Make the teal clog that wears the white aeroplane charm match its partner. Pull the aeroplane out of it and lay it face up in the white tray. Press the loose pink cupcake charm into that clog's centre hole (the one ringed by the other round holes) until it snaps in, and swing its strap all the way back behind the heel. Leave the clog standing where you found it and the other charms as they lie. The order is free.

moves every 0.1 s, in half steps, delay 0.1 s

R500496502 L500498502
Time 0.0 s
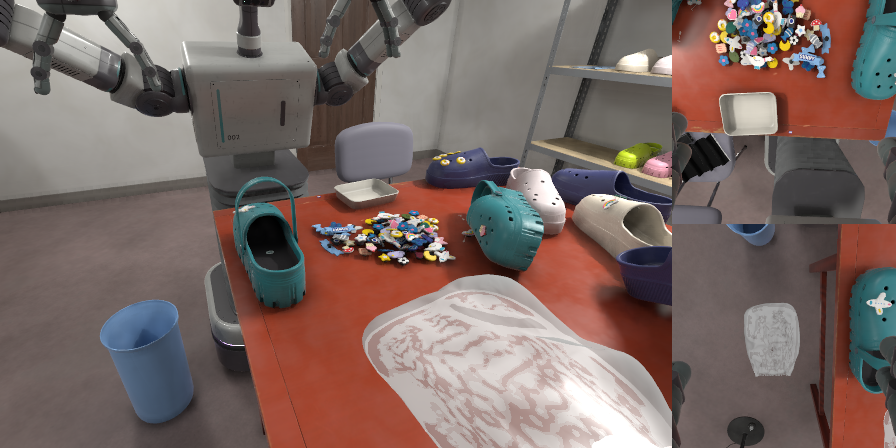C529 R413518391500600500592500539126t500425646i512574647m488574647e336492437 L512507439500600500408500461126t500575645i512426647m488426647e556478518

hold
hold
R501498504
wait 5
Lt500499500i500501500m500501500
R498496502 L492504497t500494500i500506500m500506500
R496496501 L481514489500498500500t500488500i500512500m500512500
R494498501 L471522480500496500500t500489500i500511500m500511500
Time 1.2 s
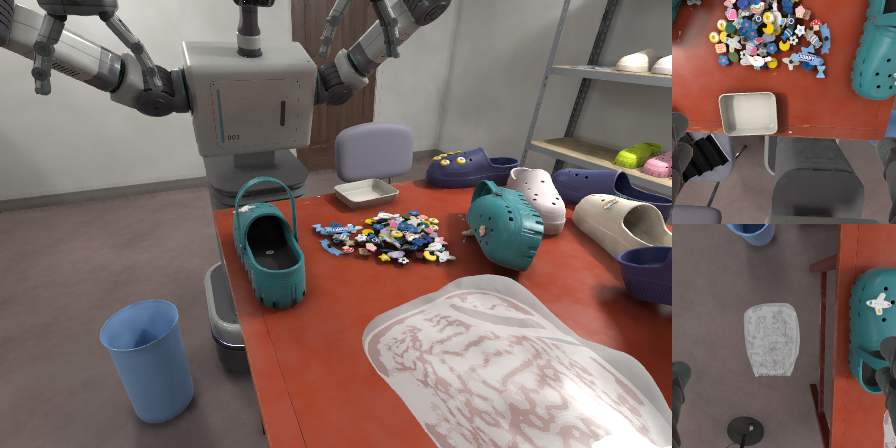C529 R412518391500600500592500539126t500425646i512574647m488574647e336492437 L511508439500600500408500461124t500571646i512430647m488430647e555478516

R492498501 L467526475500496500500t500490500i500511500m500511500
R488496502 L464526473498496500500t500493500i500511500m500511500
R486496502 L464526473498496500500t500495500i500511500m500511500
R484496502 L465528475500496500500t500495500i500511500m500511500
R482498499 L465528475500494502500t500494499i500511497m500511497e477502466
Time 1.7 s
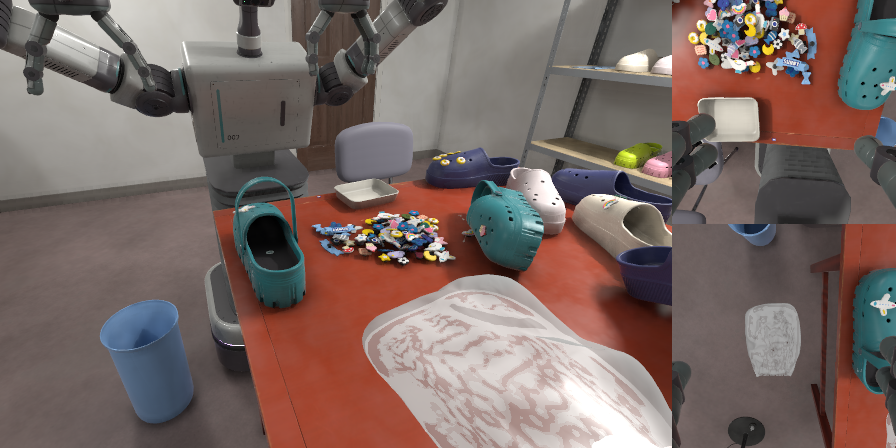C529 R410518391500600500592500539126t500425646i512574647m488574647e335493437 L503515432501600500409501458094t500558646i512447647m488447647e552479509

R480498499e495518493 L465530475t500492499i500511493m500511493e476502468
R478498499e493520491 L463526475498496500500t500492499i500512487m500512487
R478496499 L464528473498496500500t500491498i500512487m500512487
R478496501 L466528473498494500500t500491495i500510491m500510491
R478496501 L467532475t500491491i500504496m500504496
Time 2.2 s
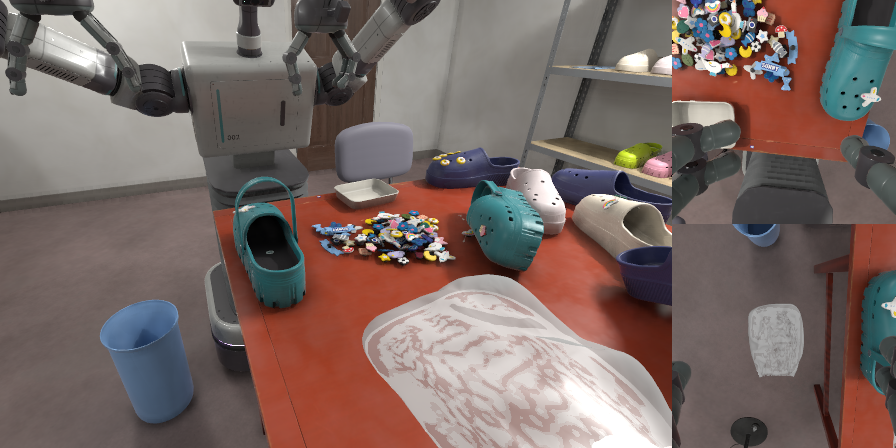C529 R404518390500600500592500539126t500425646i512574647m488574647e331497437 L493523424500600500411500454064t500547645i512466635m488466635e545478502

R478496499 L467530475500496500500t500490487i500502498m500502498
R476496499 L467532475500496502500t500489490
R476498501 L469534477500494502500t500492500i500504499m500504499
R478496501 L471538480498494500500t500505505i500501500m500501500
R480496499 L473538480498496500500t500503500
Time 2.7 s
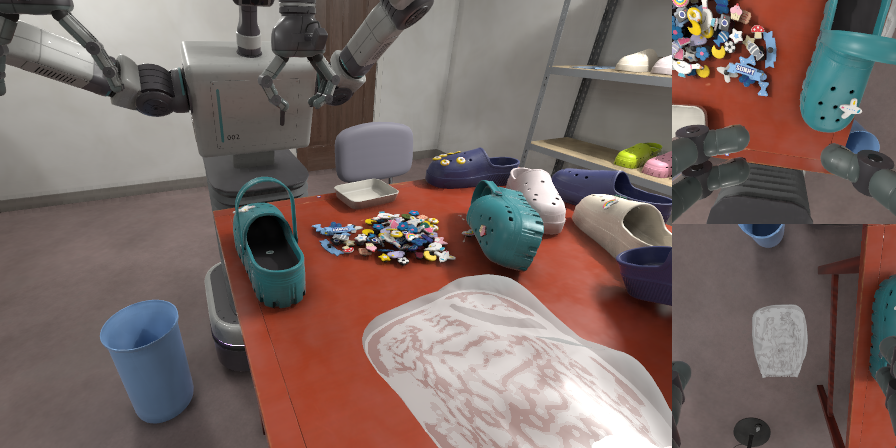C529 R398518389500600500592500539126t500425646i512574647m488574647e328499439 L484532417500600501413500450042t500531632i512472630m488472630e539481493

R480496499 L474540482498496500500t500499494i500499500m500499500
R482496499 L476542482500496502500t500495494
R484496502 L478544485500496502500t500497498i500502499m500502499
R486496502 L482546485500496500500t500493498i500506498m500506498e481518475
R488496502 L484544488498494500500t500499500i500499501m500499501e483514479
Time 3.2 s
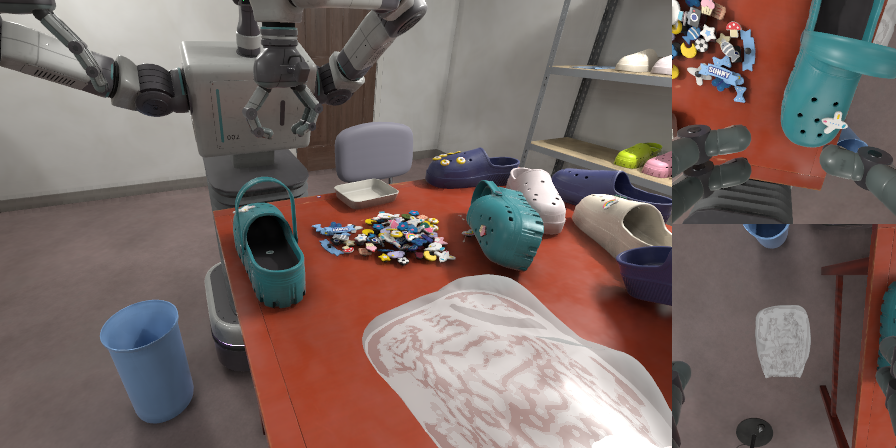C529 R392518388500600500592500539126t500425646i512574647m488574647e325501440 L476545411500600501416500446040t500530630i512473630m488473630e534486485

R492496501 L485542492
R496496501 L490532497i500496501m500496501
R498498502 L496522497500498500500
L498508500
R499496504 L500502502
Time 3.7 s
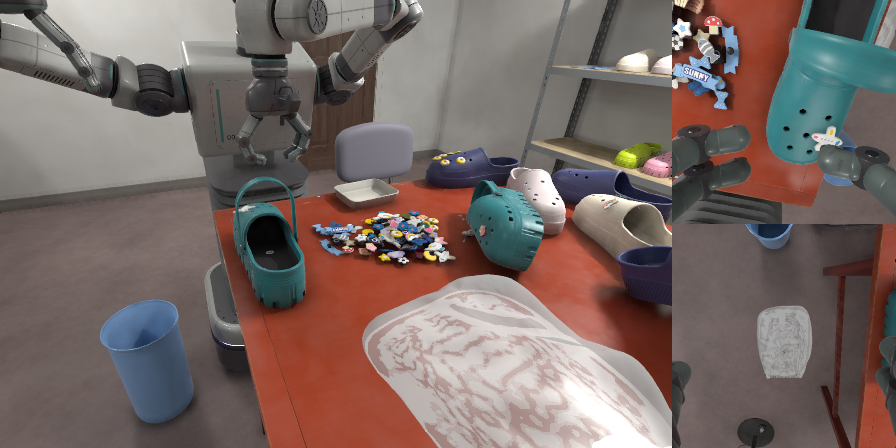C529 R390518388500600500592500539126t500425646i512574647m488574647e324502441 L473555408500600500417500444041t500529630i512472630m488472630e532489482

hold
hold
hold
hold
R501496504 L501494504
R503494507e504492501
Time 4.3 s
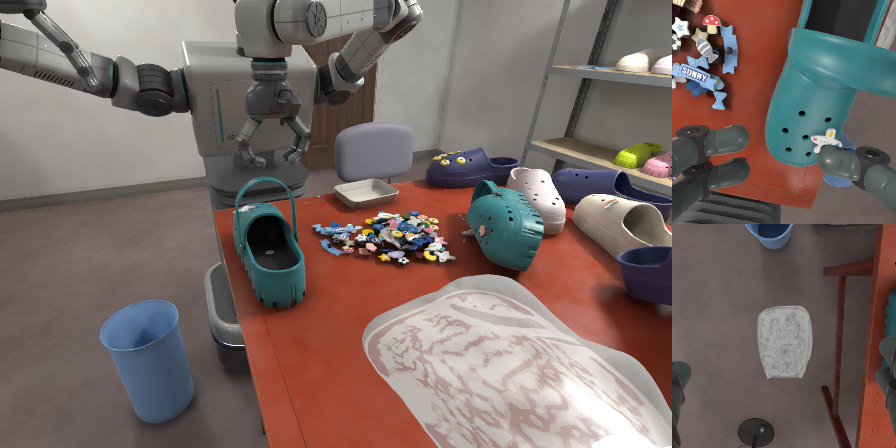C529 R390518388500600500592500539126t500425646i512574647m488574647e324502441 L473555408500600500417500444041t500529630i512471630m488471630e532489482

L501494504
hold
hold
hold
L503510480
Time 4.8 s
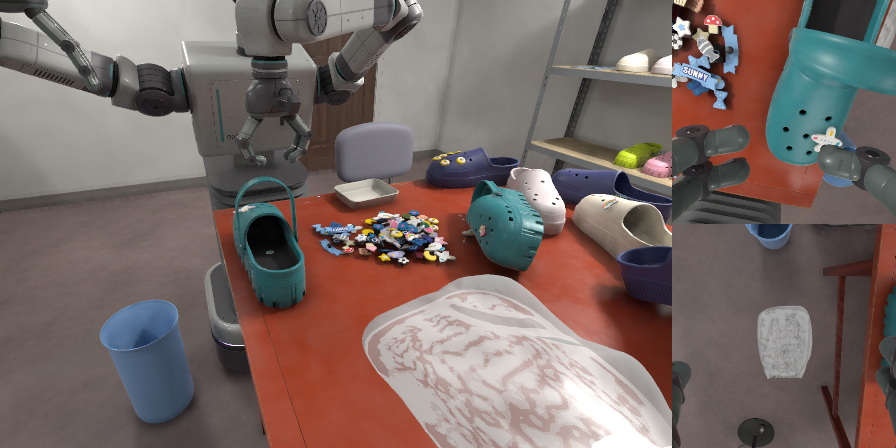C529 R390517388500600500592500539126t500425646i512574647m488574647e324501441 L473554408500600500417500444041t500529630i512471630m488471630e532489482

L506520458498500500500
L514514445496500499500
L520500442492500497500
L524492443490500497500
L524494445488500496500
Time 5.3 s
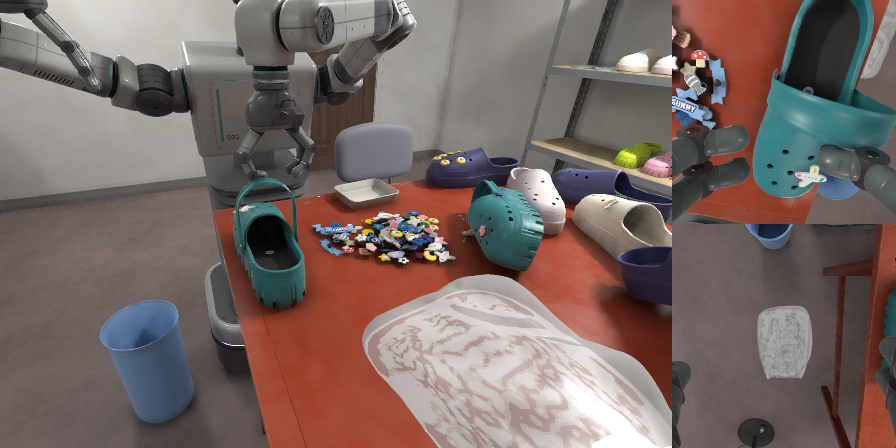C529 R390517388500600500592500539126t500425646i512574647m488574647e324501441 L476557395501600497417500444041t500529630i512471630m488471630e528493477

L526500443487500494500
L526508443485500494500
L526516443485500494500
L524522447485500494500e478522483
L523530453485500494500
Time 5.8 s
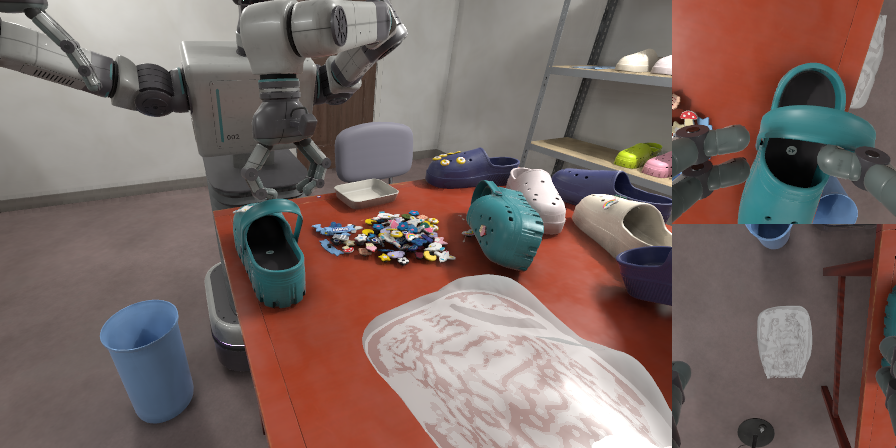C529 R390517388500600500592500539126t500425646i512574647m488574647e324501441 L483560379506599486417497444041t500529630i512471630m488471630e523498473

L520532456485500494500
L519530464486500496500
L514526476488500496500
L511528481492500497500
L509530483494500497500
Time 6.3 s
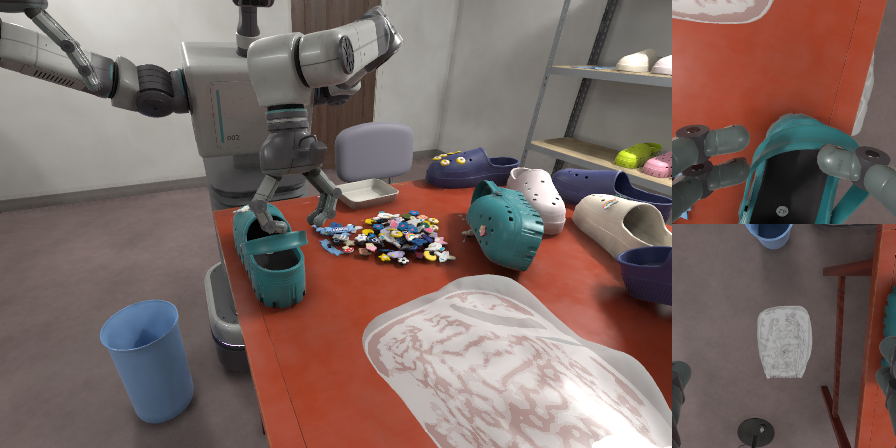C529 R390517388500600500592500539126t500425646i512574647m488574647e324501441 L487569368510596474417494445041t500529630i512471630m488471630e520504469

L508530485
L508530487
L507528491
L505526493
L503514496
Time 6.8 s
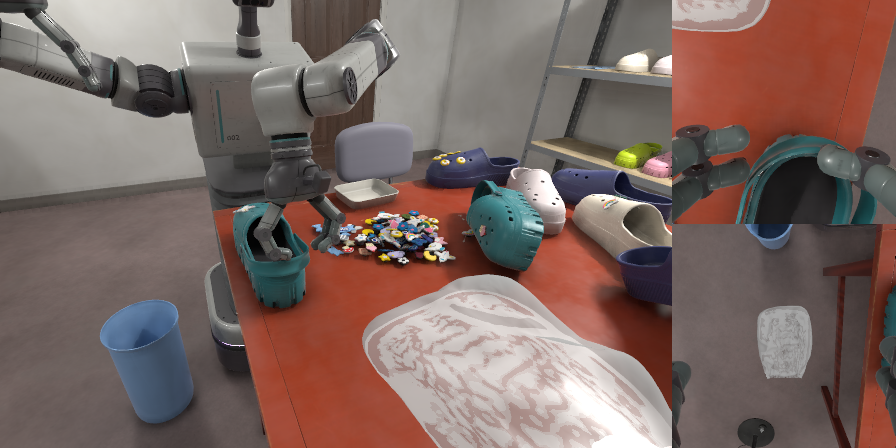C529 R390517388500600500592500539126t500425646i512574647m488574647e324501441 L489578364511596473417494445041t500529630i512471630m488471630e519510467

hold
L503498505
hold
L501494504
L501478506
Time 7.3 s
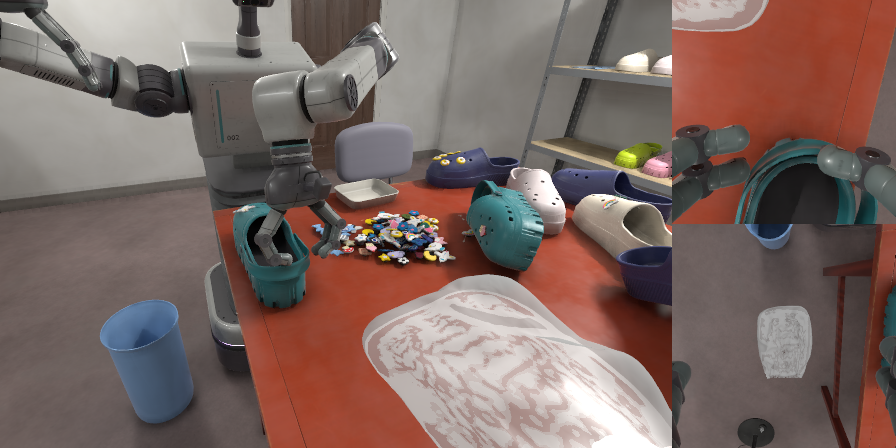C529 R390517388500600500592500539126t500425646i512574647m488574647e324501441 L489578363511596473417494445041t500529629i512471630m488471630e519510467

L499454510
L489428523500496500500
L474418541500492500500
L455430562502488498500
L440456578505484497500e485448522
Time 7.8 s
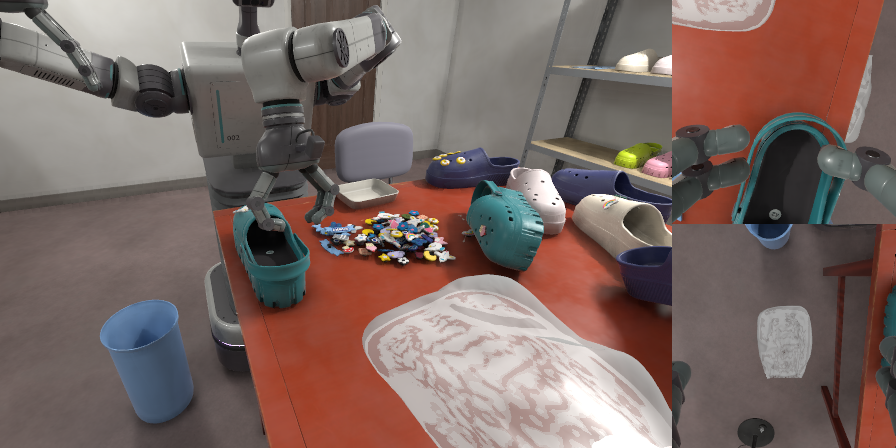C529 R390517388500600500592500539126t500425646i512574647m488574647e324501441 L485564369512596473419494442041t500530630i512471630m488471630e519502470

L433480587507480497500e475452519
L428494591505478497500
L429502589505478495500
R502496502 L426502592505476495500
L430502591505478495500
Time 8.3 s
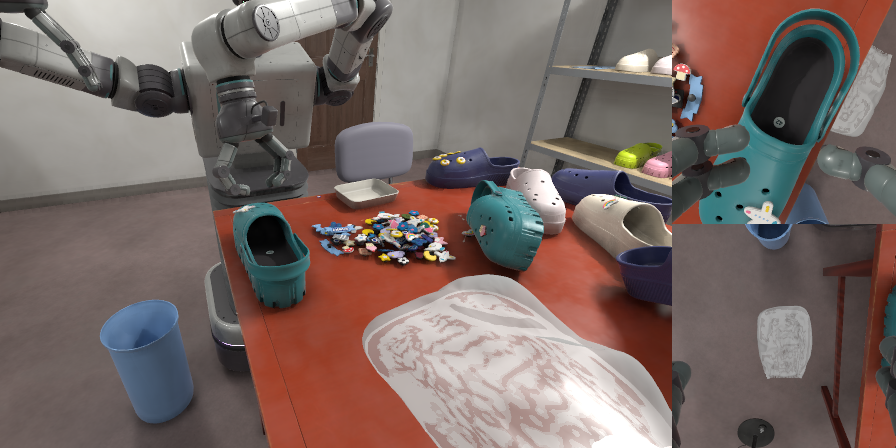C529 R390517388500600500592500539126t500425646i512574647m488574647e324501441 L467561392521596480431500427041t500530630i512471630m488471630e514488476

L433510587505478495500
L447532575505480497500e477510489
L468550556502486498500e488522482
L490554531502492498500e494524483
L505540509
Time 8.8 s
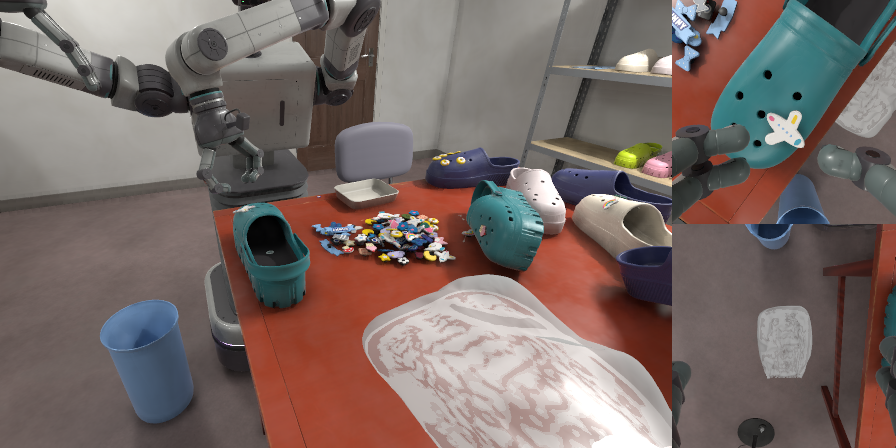C529 R390517388500600500592500539126t500425646i512574647m488574647e324501441 L454569411527595487445504417041t500530630i512471630m488471630e508485477

L506520501
L504506501
hold
hold
L504504501
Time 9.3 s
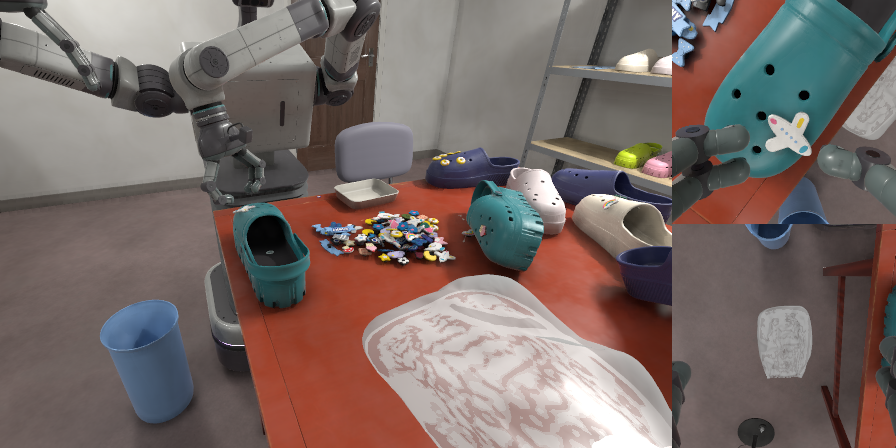C529 R390517388500600500592500539126t500425646i512574647m488574647e324501441 L454574411528595487445505417041t500530630i512471630m488471630e508488476

L508514497
L510520497
L508520499
L506516499
L504510501
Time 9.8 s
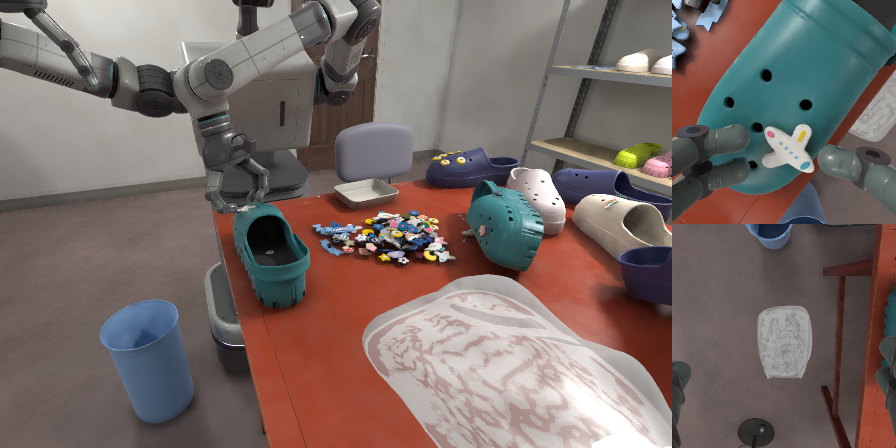C529 R390517388500600500592500539126t500425646i512574647m488574647e324501441 L456579410528595487445505417041t500530630i512471630m488471630e508490474

L504504503
hold
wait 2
L502498502
L502500502t500495500i500503500m500503500
Lt500493500i500505500m500505500
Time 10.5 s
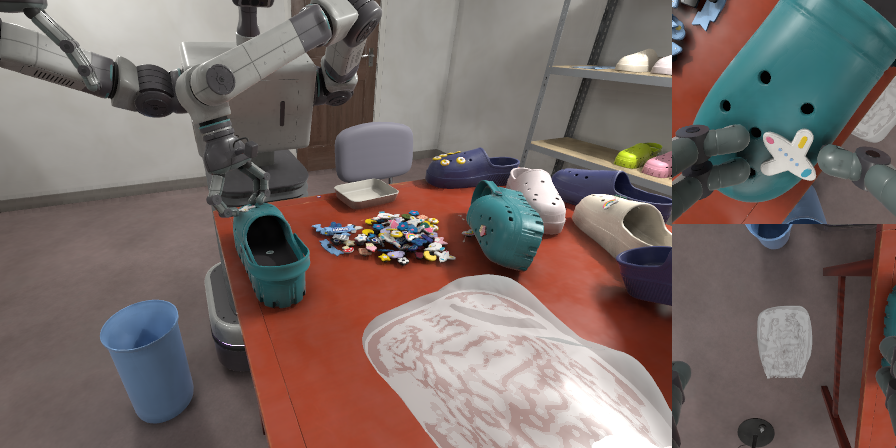C529 R390517388500600500592500539126t500425646i512574647m488574647e324501441 L457580409528595487445505417040t500529630i512472630m488472630e509490474

hold
Li500505500m500505500
Li500505500m500505500
Li500505500m500505500
Lt500498500i500505500m500505500
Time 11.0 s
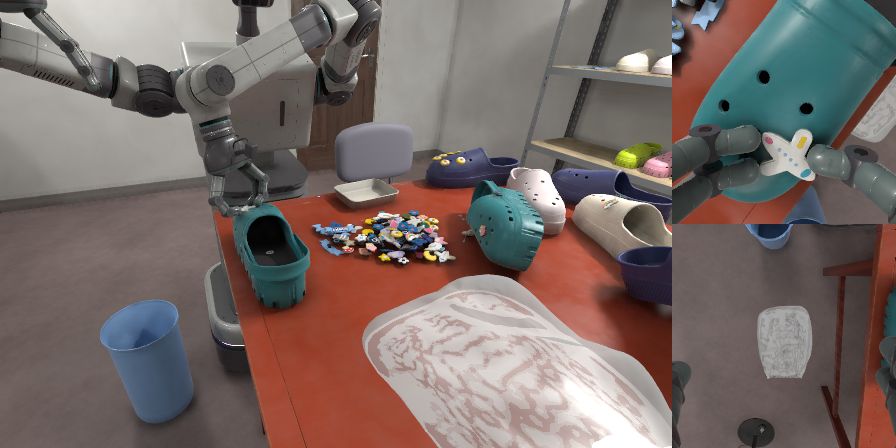C529 R390517388500600500592500539126t500425646i512574647m488574647e324501441 L456580409528595487445505417027t500523629i512480630m488479630e508490474

Lt500497500i500505500m500499500
Li500499500m500499500
Lt500500499i500501499m500501499
Lt500499499i500502499m500504499
Li500503499
Lt500498499i500503499
Li500503499
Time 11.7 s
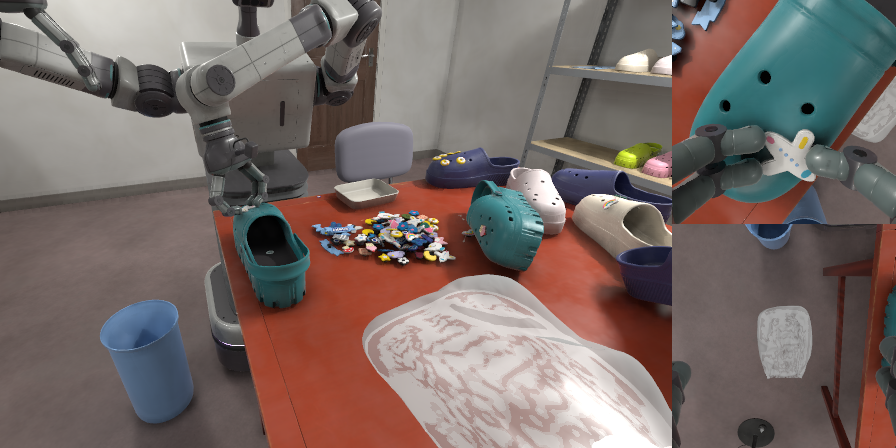C529 R390517388500600500592500539126t500425646i512574647m488574647e324501441 L456580410528595487445505417025t500522629i512481630m488480630e509490474

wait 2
L502500500498500500500
L504504501496502501500
L504504501493504503500
L504502503489504506500
L504502503484504510500
L504502503484506510500
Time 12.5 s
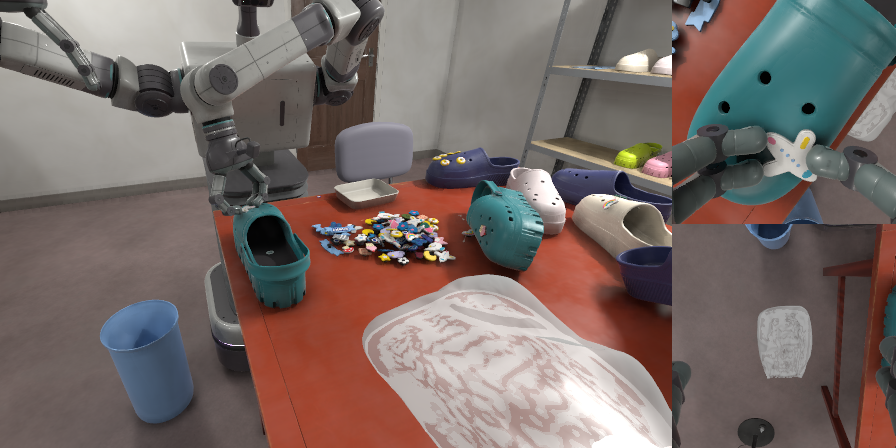C529 R390517388500600500592500539126t500425646i512574647m488574647e324501441 L457580410525595482443500418024t500522629i512482630m488480629e511489475

L504502503486506510500
L502500502486506510500
L502500500484506510500
L502500500484504510500t500496498m500500504
L502500500484506510500
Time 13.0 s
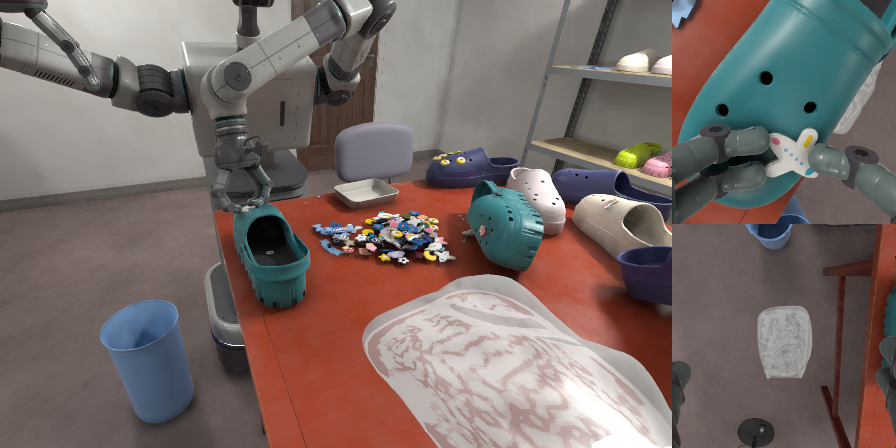C529 R390517388500600500592500539126t500425646i512574647m488574647e324501441 L457580410516594470440485421024t500524631i512484629m488482627e517486478

L502500500484506510500m500500504
L502502502482506510500
L502502502482506510500
L502500502484506510500
L502500502484506510500
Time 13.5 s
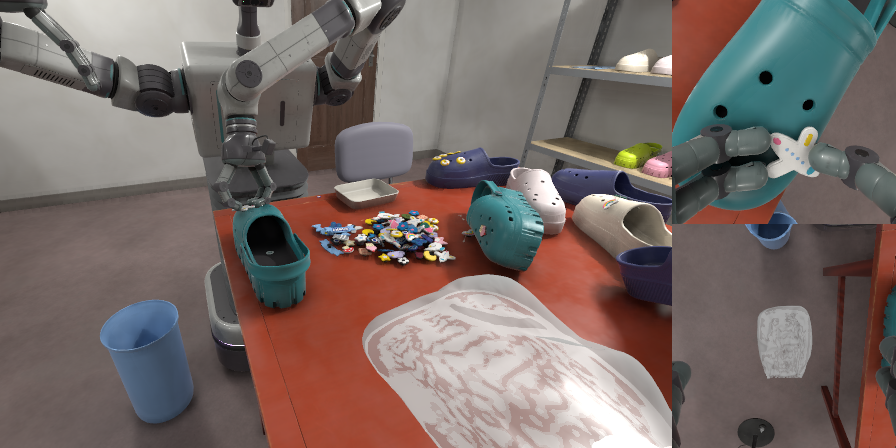C529 R390517388500600500592500539126t500425646i512574647m488574647e324501441 L456579410505590457438469428023t500524631i512484629m488483628e523483483

L502502502487504508500m500501501
L502504500491502505500
L502506500
hold
hold
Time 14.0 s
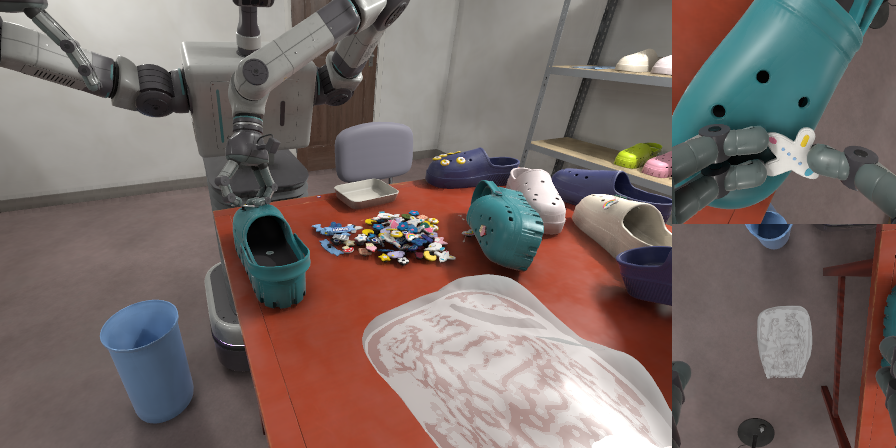C529 R390517388500600500592500539126t500425646i512574647m488574647e324501441 L456578410501588452438462431023t500523630i512483630m488482629e525482484

L500494502
L495484503t500497499m500502499
L493478505
L495476507
L499484506
hold
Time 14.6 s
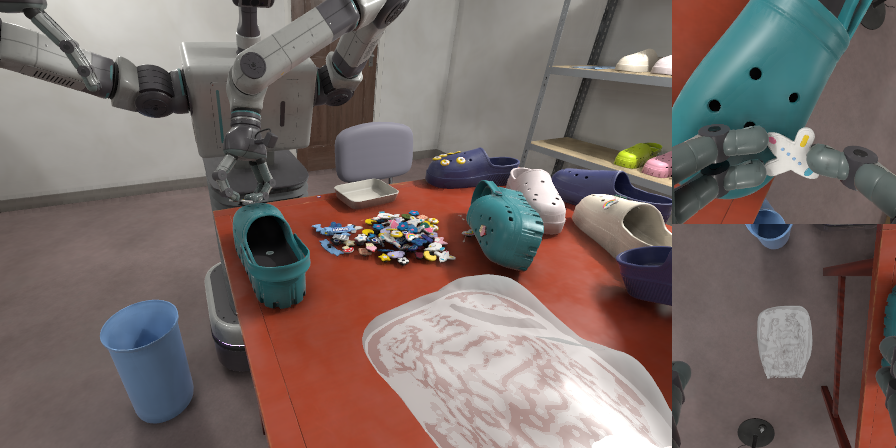C529 R390517388500600500592500539126t500425646i512574647m488574647e324501441 L455575410500587451438461432023t500523630i512483630m488482629e525480486

L500498502
hold
hold
hold
L523486522505504497500
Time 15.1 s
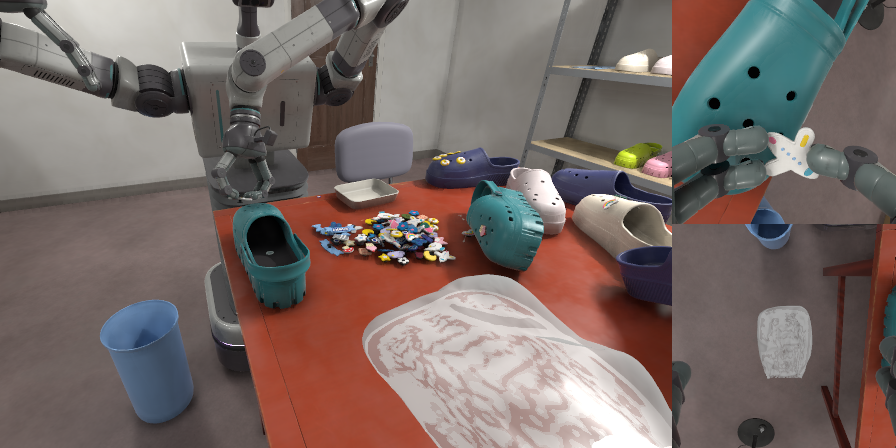C529 R390517388500600500592500539126t500425646i512574647m488574647e324501441 L455575410500587451438461432023t500523630i512483630m488482629e525480486

L546474543509510495500
L568470560511516494500e590516537
L581472572515518492500e600524547
L590482580518520490500e597524558
L592494580518520490500e588524565
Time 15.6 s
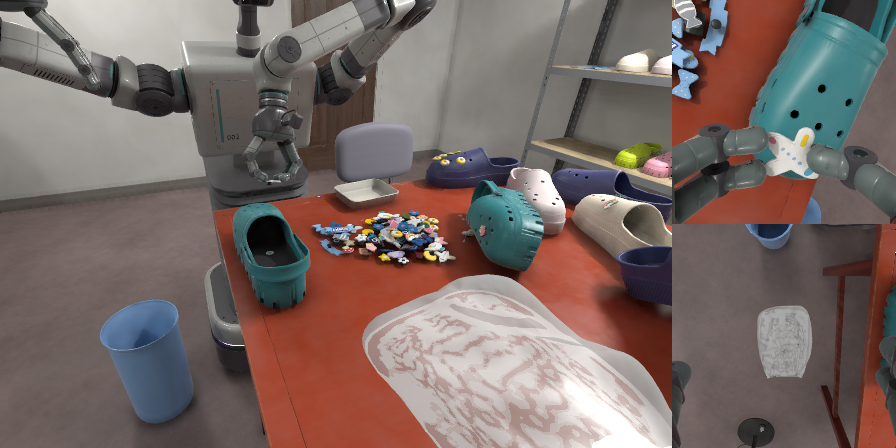C529 R390517388500600500592500539126t500425646i512574647m488574647e324501441 L473569426500592461427473437023t500523630i512483630m488482629e547483499

L590500580517520492500e592544564
L591500582517520492500e591556568
L591502582517520492500e578552576
L591504582517520492500e567546584
L593504582519522493500e566566586
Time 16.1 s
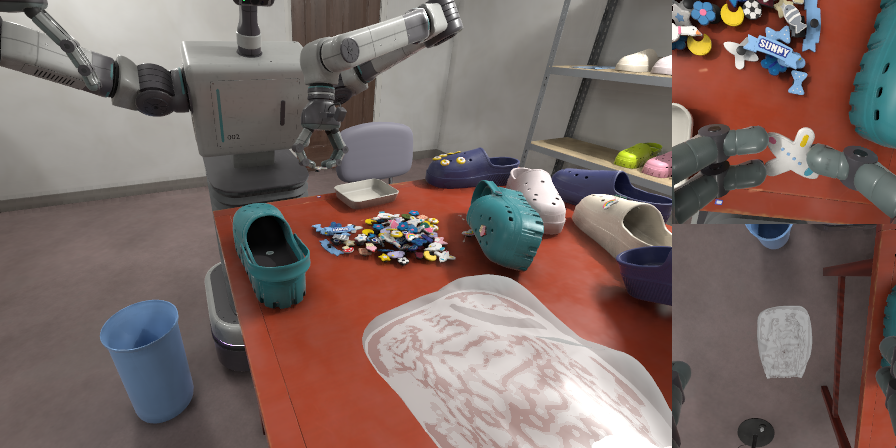C529 R390517388500600500592500539126t500425646i512574647m488574647e324501441 L495569445500596473416485448023t500523630i512483630m488482629e566492515

L593502582519522495500e560574591
L592508580519522495500
L588516579519522495500
L573538567521524497500
L556558548521524497500
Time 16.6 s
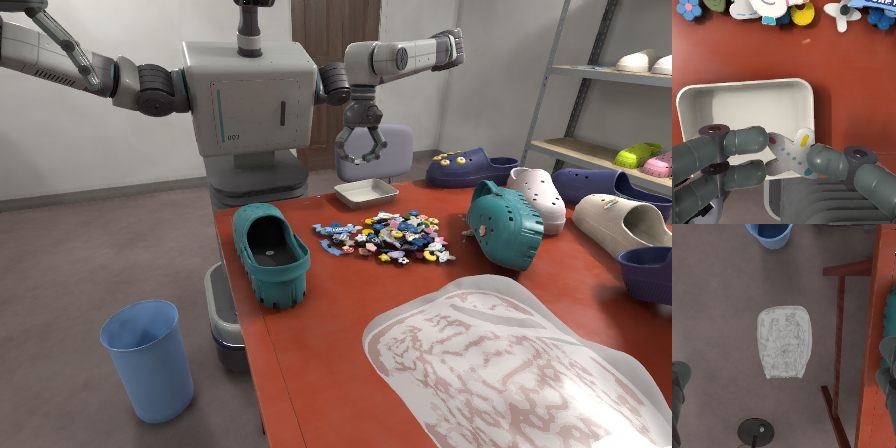C529 R390517388500600500592500539126t500425646i512574647m488574647e324501441 L518573466500599488407496465023t500523630i512483630m488482629e580510541

L534562527517518496500
L511548510508510497500e502506488
L500524502504506499500t500497499i500504499m500504499e500494486
hold
L500498502
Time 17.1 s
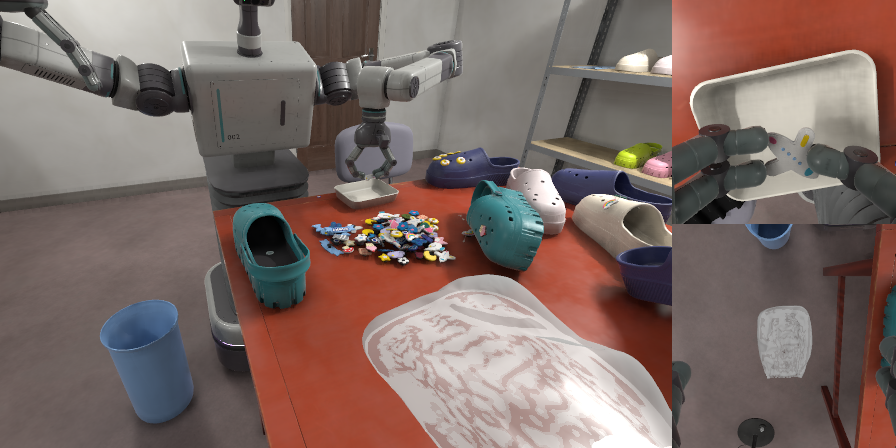C529 R390517388500600500592500539126t500425646i512574647m488574647e324501441 L524585471500600499403500477023t500523630i512483630m488482629e582516545

hold
hold
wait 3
L498498500
hold
L500498502
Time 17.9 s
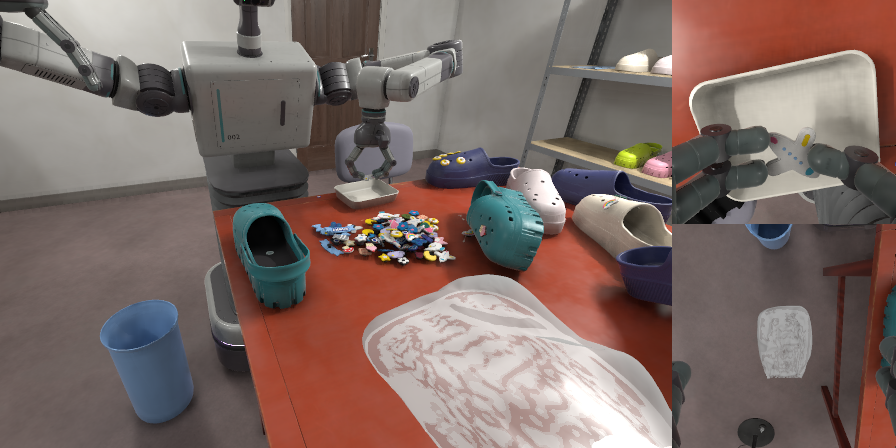C529 R390517388500600500592500539126t500425646i512574647m488574647e324501441 L524585471501600499403500477023t500523631i512484630m488483629e582516545

hold
L501504504
L501518504500500502500
L501530504
L501538504499502504500
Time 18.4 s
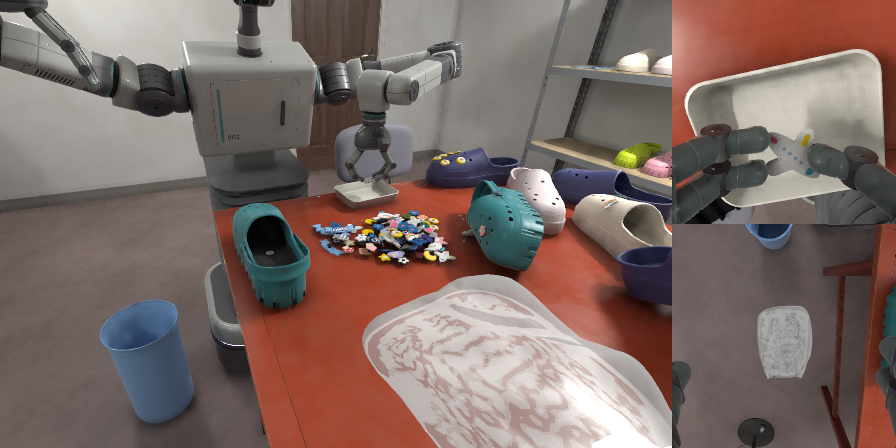C529 R390517388500600500592500539126t500425646i512574647m488574647e324501441 L524588471500600499403499477023t500523631i512484630m488483629e582517545

L501538504
L500534502
L500528502498500500500
L500520502e501514494
L500514502e501514492
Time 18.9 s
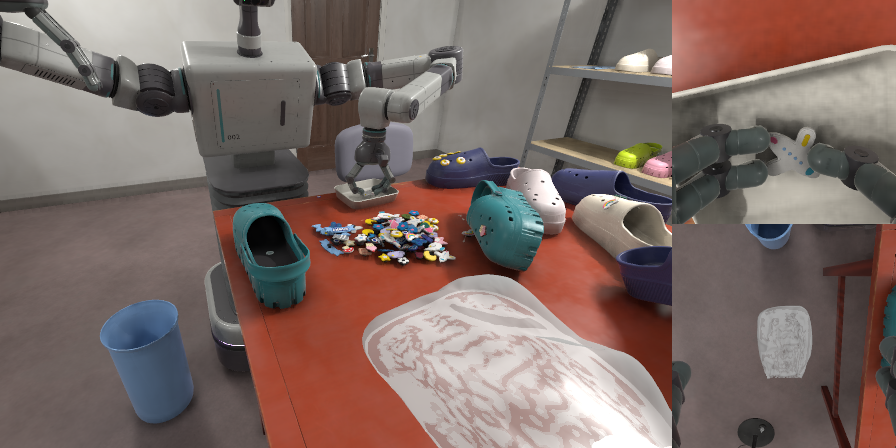C529 R390517388500600500592500539126t500425646i512574647m488574647e324501441 L524597471498600498403498477023t500523631i512484630m488483629e583520545

hold
hold
hold
Lt500498499i500501499m500502499
Lt500501500i500501500m500501500
Li500499500m500499500
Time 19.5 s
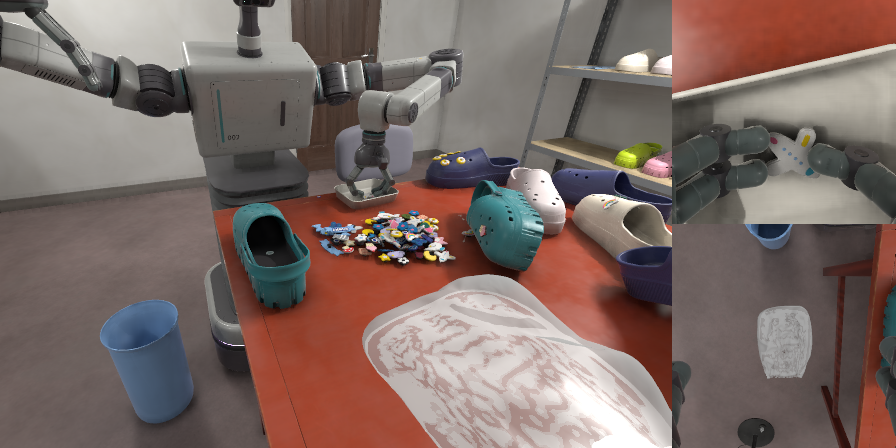C529 R390517388500600500592500539126t500425646i512574647m488574647e324501441 L524598471498600498403498477023t500524630i512483630m488483629e583522545

Lt500502500i500498500m500498500
Lt500503500i500497500m500497500
Lt500504500i500496500m500496500
Lt500504500i500493501m500494501
Lt500501499
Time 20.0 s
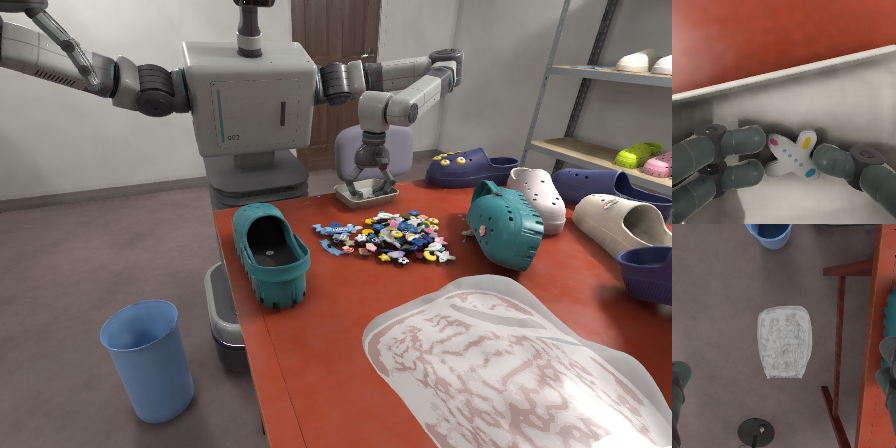C529 R390517388500600500592500539126t500425646i512574647m488574647e324501441 L524599471498600498403498477030t500527630i512480630m488479629e583522544

Lt500499499
Li500498500m500498501
hold
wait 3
L500464502500506500500t500494500i500505500m500505500
L500430500500516502500t500497500i500502500m500502500
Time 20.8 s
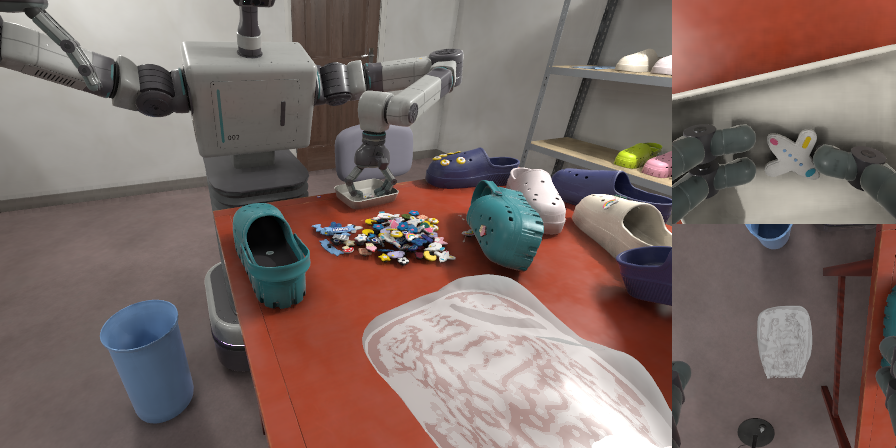C529 R390517388500600500592500539126t500425646i512574647m488574647e324501441 L524596471498600498402498479033t500526629i512476631m488476631e583522545

L500404486499534504500i500502500
L499404465499552504500m500501500
L499428425499562504500t500499499i500502499m500502499e488456432
L498466391499562504500t500500501i500501500m500501500
L498488372497560504500t500499500i500502500m500502500
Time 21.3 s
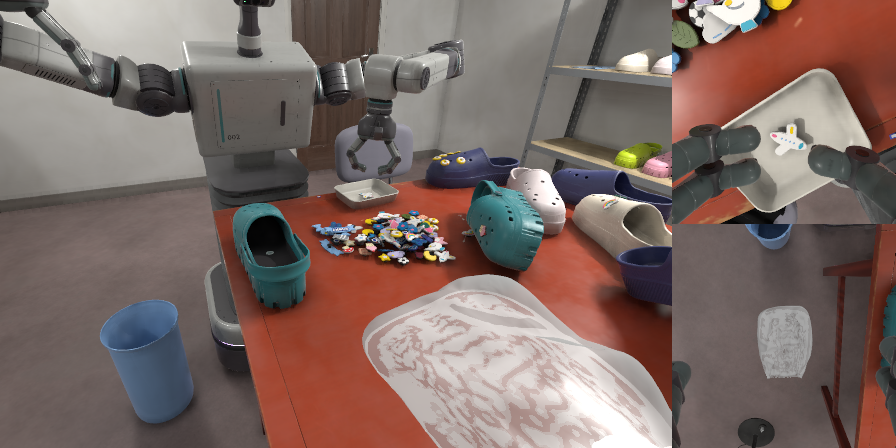C529 R390517388500600500592500539126t500425646i512574647m488574647e324501441 L524577456494600500403495524028t500523629i512478630m488479630e581514534

L498496374497556506500t500499500
L498498372495556505500m500501500e465496390
L498498374493554505500t500497499i500502499m500502499e457498391
L498498374493554505500t500499500i500501500m500501500e452506396
L498502374493556505500i500500501m500500501
